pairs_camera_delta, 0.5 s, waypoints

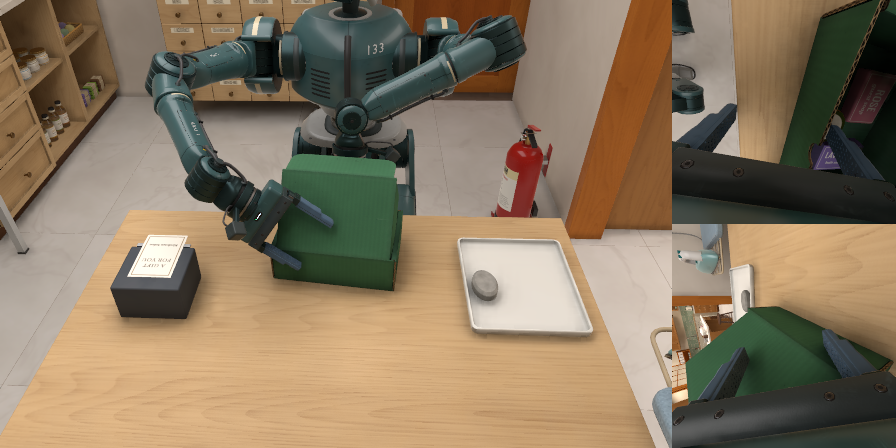R -46 33 1001, 81 51 27, -58 76 30, 90. L 24 -17 1160, -2 90 43, -18 42 -89, 110. Base. Camera 742, -2 -78 -62

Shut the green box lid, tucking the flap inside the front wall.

R: position x=+0 y=+0 z=+0 rotation rx=+0.0 ry=+0.1 rz=+0.0 grip=-1 | L: position x=+4 y=-58 z=+0 rotation rx=-15.3 ry=-1.3 rz=+2.3
